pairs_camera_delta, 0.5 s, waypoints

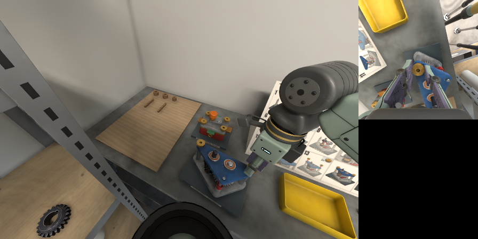R 204 130 367, 0 72 69, -75 46 -47, 26. Base. Head 3 44. Camera 493, 0 -72 -69

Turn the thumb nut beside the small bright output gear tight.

position x=+0 y=-1 z=-1 rotation rx=+0.0 ry=-0.3 rz=-0.4 grip=+15 | base forward=+0 left=+0 turn_left=+0.0
